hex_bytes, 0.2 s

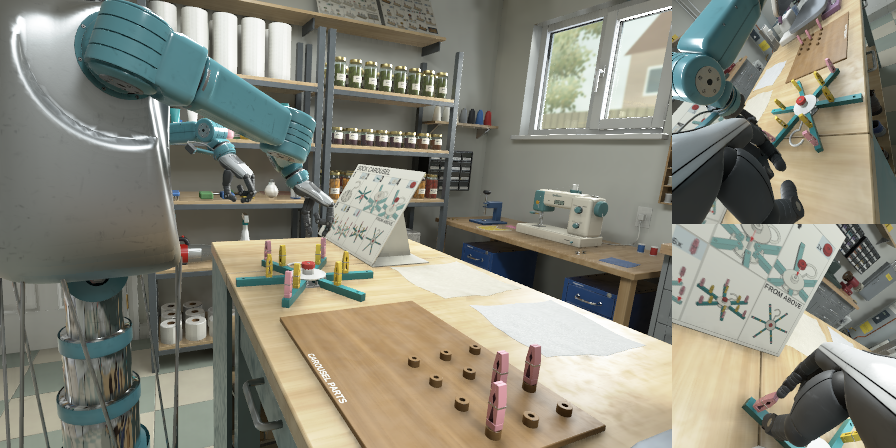R -40 223 1059, -3 100 1, 99 3 -15, 13, tips 16 27 124, 15 66 126, 7 43 73. L -262 163 1092, 0 100 0, -93 0 37, 6, tips 17 -31 107, 18 -62 108, 6 -44 74. Base. Camera 316, 1 19 98, 100 -5 0

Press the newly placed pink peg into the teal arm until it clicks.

800800847800800800DE3800800800800800800800800800800800800800800800ED7800800800800800800800800800800800800
